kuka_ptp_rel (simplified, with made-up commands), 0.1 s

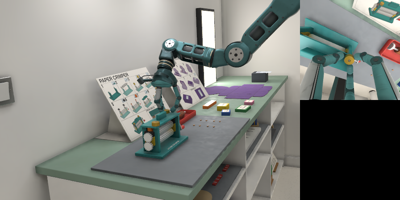R joints 24 37 68 40 -96 105, 570 -137 995, 0 0 -100, -52 -86 0, 32, tips 0 -27 152, 18 11 152, -21 12 152. Torso joints 812. Base. Camera 560 1089 1277, 6 -98 -19, -100 -4 -7

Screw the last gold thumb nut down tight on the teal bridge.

PTP_REL {A1 0.00, A2 0.03, A3 -0.07, A4 0.00, A5 0.02, A6 -0.02}
GRIP(30.9)
SET_index({index_x -2.7, index_y -1.4, index_z 0.1})
